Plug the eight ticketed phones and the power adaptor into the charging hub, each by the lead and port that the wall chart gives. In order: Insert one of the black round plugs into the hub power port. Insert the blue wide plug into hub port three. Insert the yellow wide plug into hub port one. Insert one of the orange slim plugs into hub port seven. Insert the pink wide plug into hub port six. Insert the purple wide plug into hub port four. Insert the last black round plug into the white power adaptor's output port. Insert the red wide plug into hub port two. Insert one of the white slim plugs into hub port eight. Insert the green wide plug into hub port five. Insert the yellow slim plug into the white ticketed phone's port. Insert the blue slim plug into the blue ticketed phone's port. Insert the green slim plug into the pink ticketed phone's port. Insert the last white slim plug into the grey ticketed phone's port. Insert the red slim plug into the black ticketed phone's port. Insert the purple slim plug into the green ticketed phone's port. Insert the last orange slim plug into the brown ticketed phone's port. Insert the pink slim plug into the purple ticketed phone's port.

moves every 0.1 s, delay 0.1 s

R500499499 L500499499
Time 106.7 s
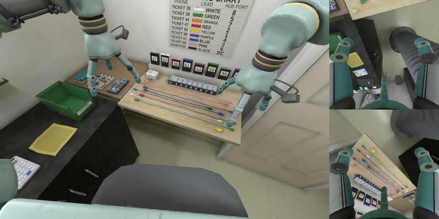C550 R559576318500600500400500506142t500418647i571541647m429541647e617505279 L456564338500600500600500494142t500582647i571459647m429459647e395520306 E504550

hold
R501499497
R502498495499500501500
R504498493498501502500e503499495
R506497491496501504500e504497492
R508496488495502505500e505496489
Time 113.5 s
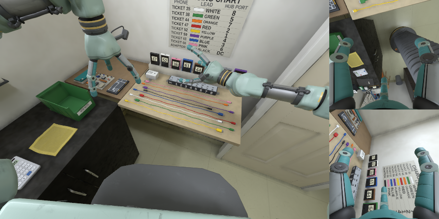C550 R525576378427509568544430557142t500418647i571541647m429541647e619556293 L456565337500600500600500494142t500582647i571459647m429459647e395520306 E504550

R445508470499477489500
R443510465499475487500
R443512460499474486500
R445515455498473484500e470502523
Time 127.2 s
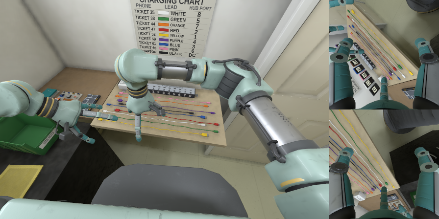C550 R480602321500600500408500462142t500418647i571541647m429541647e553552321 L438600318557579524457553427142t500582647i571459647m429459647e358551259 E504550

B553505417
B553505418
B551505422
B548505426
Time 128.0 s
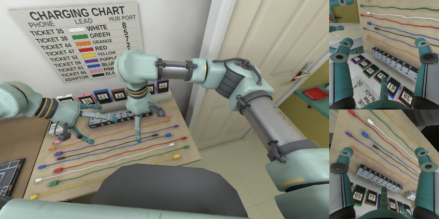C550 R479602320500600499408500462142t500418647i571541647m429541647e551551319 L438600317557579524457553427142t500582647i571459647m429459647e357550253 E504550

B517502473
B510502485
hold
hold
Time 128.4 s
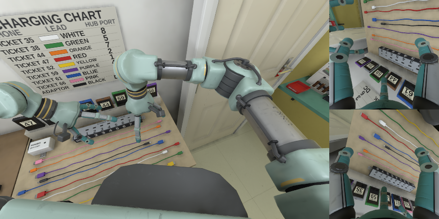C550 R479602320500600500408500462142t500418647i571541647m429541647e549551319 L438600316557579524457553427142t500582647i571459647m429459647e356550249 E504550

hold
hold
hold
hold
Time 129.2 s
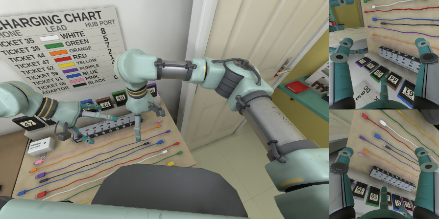C550 R479602321500600500408500462142t500418647i571541647m429541647e549552320 L438600317557579524457553427142t500582647i571459647m429459647e357550251 E504550

E519500
E546500
E574500
E586500
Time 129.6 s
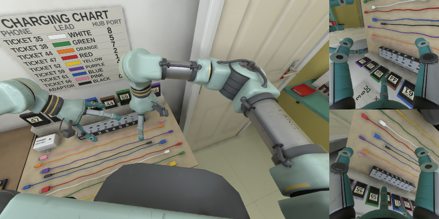C550 R488602323500600500404500471142t500418647i571541647m429541647e558552315 L447600323559579519450553432142t500582647i571459647m429459647e360551265 E510550

E574500
hold
hold
hold
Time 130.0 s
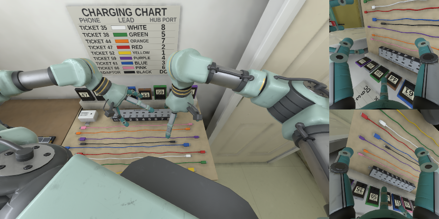C550 R515602322500600500400500499142t500418647i571541647m429541647e580552295 L476600334562579501433553449142t500582647i571459647m429459647e376550303 E526550

R501499499
hold
hold
hold
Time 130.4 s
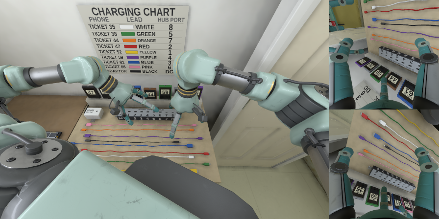C550 R517602322500600500400500501142t500418647i571541647m429541647e581552294 L477600335562579500432553449142t500582647i571459647m429459647e377551305 E527550

R501512497t500507500i494497500m506497500 L503500495500501500500t500493500i494503500m506503500
R502527495t500512500i490494500m510494500 L506500492500502500500t500488500i490506500m510506500
R503545494t500511500i490494500m510494500 L506500491t500489500i490506500m510506500
R504554493t500509499i491495499m509495499e501550492 Lt500491500i491506500m509506500
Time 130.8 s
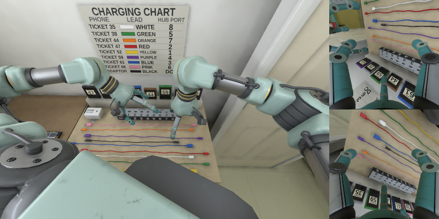C550 R517610321500600500400500501126t500429647i562536647m438536647e581558293 L479601333562579499431553451127t500571647i562464647m438464647e378551306 E527550

R504551494t500506500i491495500m509495500e500548491 L501499497t500494500i490506500m510506500
R503540494501501500500t500505500i490494500m510494500e498539492 Lt500495500i490505500m510506500
R502523496t500505500i490494500m510494500 Lt500495500i490505500m510505500
Rt500507500i490494500m510494500 Lt500494500i490505500m510505500
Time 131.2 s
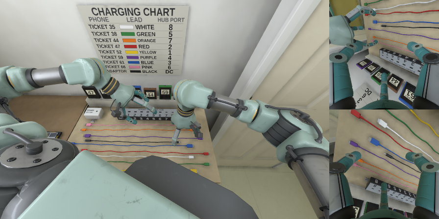C550 R518626320500600500400500501104t500436647i551529647m449529647e582572290 L478601333562579499431553451105t500564647i551470647m449471647e377551306 E527550

Rt500508500i490494500m510494500 Lt500492500i490506500m510506500
Rt500508500i490494499m510494499 Lt500492500i490506500m510506500
Rt500508500i490494495m510494495 Lt500491500i490506500m510506500
Rt500509500i490494491m510494491 Lt500491500i490506500m510506500
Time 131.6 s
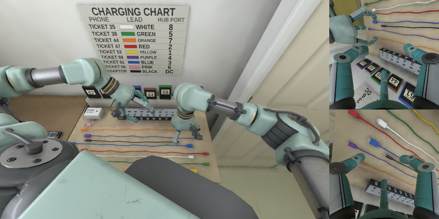C550 R518626320500600500400500502079t500446647i538522645m462522645e582573290 L479601333562579499431553451081t500554647i539477647m461477647e377551306 E527550

Rt500509500i488493487m512493487 Lt500491500i490506500m511506500
Rt500511495i490494490m510494490 Lt500490500i489506500m511506500
R500498499t500512491i490495494m510495494 Lt500488500i489507500m511506500
Rt500512488i491495498m509495498 Lt500488500i489506500m510506500
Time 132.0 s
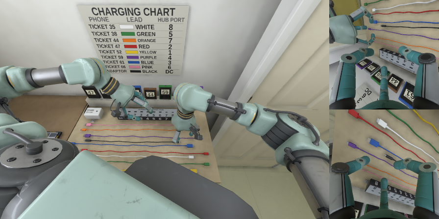C550 R518626320500600500400500502050t500459642i525514633m475514633e582573290 L479601333562579499431553451054t500542647i527484647m473484647e377551306 E527550

Rt500513490i490494500m510494500 Lt500487500i495503500m505503500
Rt500510494i496497500m504497500 Lt500487499i496502499m504503499
Rt500507498i496497500m504497500 Lt500497499i496503498m504503498
Rt500505500i497499500m503499500 Lt500492497i486508494m514508494
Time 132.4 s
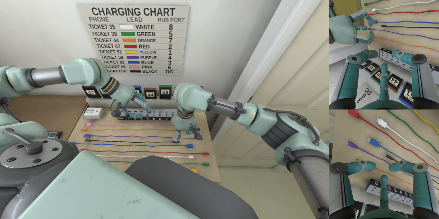C550 R518626320500600500400500502029t500473633i518510633m482510633e582573290 L479601333562579499431553451034t500528646i520488646m480489646e377551306 E527550

Rt500505500i497499500m503499500 Lt500499500i499501500m502501500
Rt500504500 Lt500491498i492504497m508504497
Rt500507500 Lt500499502i506496503m494496503
Lt500500501i502499501m498499501
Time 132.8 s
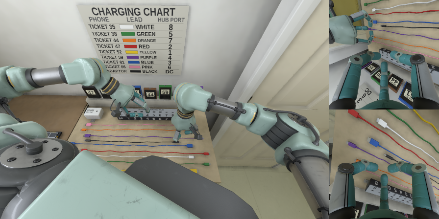C550 R518626320500600500400500502021t500478633i515509633m485509633e582573290 L479601333562579499431553451019t500522645i513492644m487492644e377551306 E527550

R501504498t500501499i498499499m502499499 Lt500501502i506497503m493496503
R500512497t500501500i500499500m500499500 Lt500499500m496498501
R499522495t500501500i501500500 Lt500499500
R498529494t500502500i501500500m499500500
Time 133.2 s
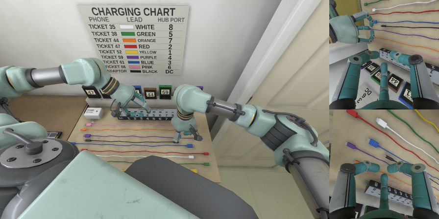C550 R518630319500600500400500502018t500482633i514508632m486508632e581576289 L479601333562579499431553451029t500523647i519489647m481489646e377551306 E527550

R498531494500499500500
R499530495
R499525496e494525491
R499522497500500500500
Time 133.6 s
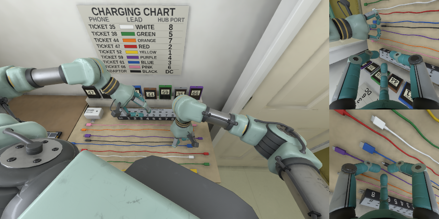C550 R517641318500600500400500501018t500483633i515508632m485508632e580584286 L479601333562579499431553451029t500523647i519489647m480489646e377551306 E527550

R500518498
R500514499
R501509498
hold
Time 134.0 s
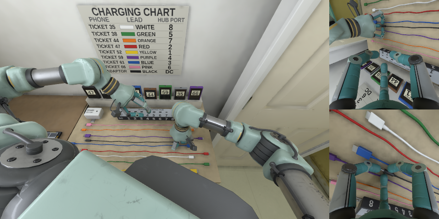C550 R517646318500600500400500501018t500483633i515508631m485508632e579589284 L479601333562579499431553451029t500523647i519489647m480489646e377551306 E527550

hold
R501501499i500501502
hold
Ri501501503m501501501
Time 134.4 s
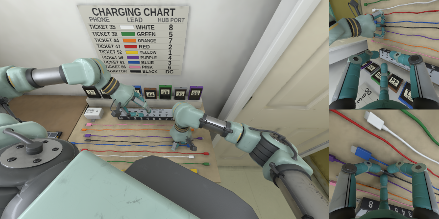C550 R517646318500600500400500501018t500483633i514508631m485508632e579590284 L479601333562579499431553451029t500523647i519489647m480489646e378551306 E527550

hold
hold
hold
R501501499t500505500i497499502m505498500
R501500499i497499501
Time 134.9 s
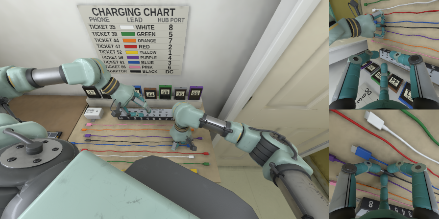C550 R517646318500600500400500501017t500484633i514508632m486508633e579589284 L479601333562579499431553451029t500523647i519489647m480489646e378551306 E527550

Rt500505500i500501501m505497500
R502499499t500504500m505497499
Rt500504500m505497499
Rt500504500m505497500
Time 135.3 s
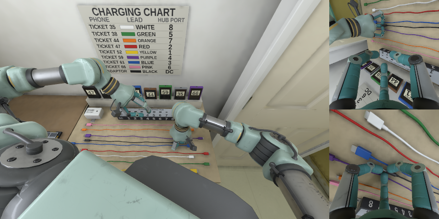C550 R517646318500600500400500501008t500489633i514508632m492505633e579589284 L479601333562579499431553451029t500523647i519489647m480489646e378551306 E527550

Rt500500499m501499499
Rt500502498i496498498m503498497
R501499498t500503498i494497497m505497496
Ri495497498m504498497
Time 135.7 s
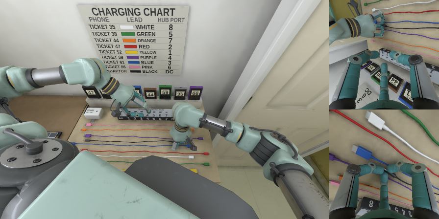C550 R517646318500600500400500501006t500491632i514508632m493504632e579589284 L479601333562579499431553451029t500523647i519489647m480489646e378551306 E527550

Rt500502499m503499498
hold
hold
R500495499 L508498498t500501500i502499500m499499500
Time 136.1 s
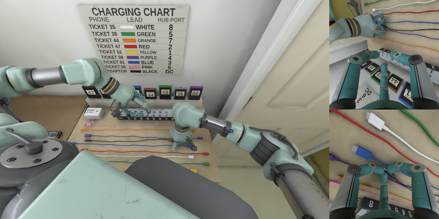C550 R517646318500600500400500501005t500491632i514508632m493503632e579589284 L479601333562579499431553451029t500523647i519489647m480489646e378551306 E527550

R500491499 L516498498
R501484501500500502500 L526498497
R503478503500500505500 L532498497
R507474507500500513500 L535498497
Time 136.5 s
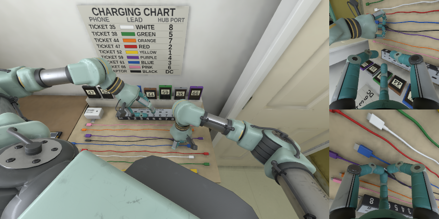C550 R518642319498600500400498501005t500491632i513508632m493503632e581586285 L486601332562579499431553451032t500524647i521488647m479488646e383556312 E527550

R510473510500500520500 L536498497
R513474514501500524500 L536497496
R513475515501500526500 L536497496
R513477515501500526500e519520478 L535497496501500500500
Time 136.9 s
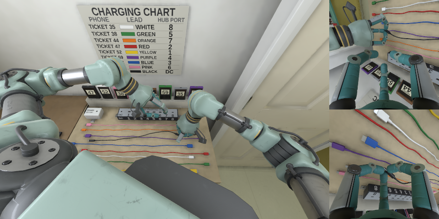C550 R520633323473596500404473501005t500491632i513508632m493503632e590589279 L498600332562579499431553451032t500524647i521488647m479488646e393563322 E527550

R513478515501500526500 L535498497
R512479515501500526500 L535498497
R512479515501500526500 L535498497
R512479515501501526500 L535497497
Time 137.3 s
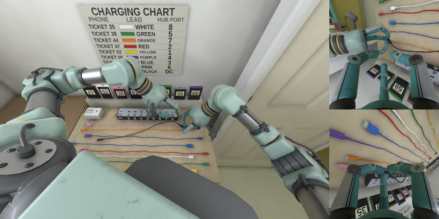C550 R523625329444583500417444501005t500491632i513508632m493503632e595595273 L510600331562579499431553451032t500524647i521488647m479488646e405567331 E527550

R512480514501501526500 L535498496
R510483512501500522500 L530498496
R508487509500500517500 L523498496
R504491505500500510500 L513498498
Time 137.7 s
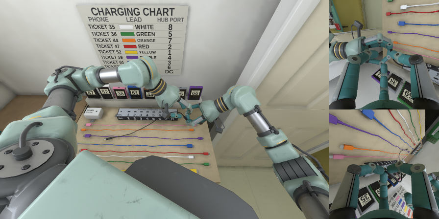C550 R526619334424565501435424501005t500491632i513508632m493503632e595598269 L520600331562579499431553451032t500524647i521488647m479488646e416569337 E527550

L505498498
hold
hold
hold
